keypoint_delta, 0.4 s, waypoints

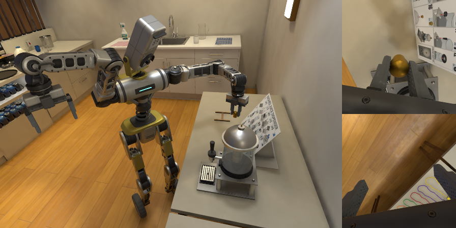R -430 379 572, 0 100 0, 81 0 59, 110. L 320 665 970, 0 100 0, 78 0 -62, 28. Base. Camera 941, -4 55 83, 100 8 0

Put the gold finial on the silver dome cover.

R500500500 L476414383492500506509500494 B500500500
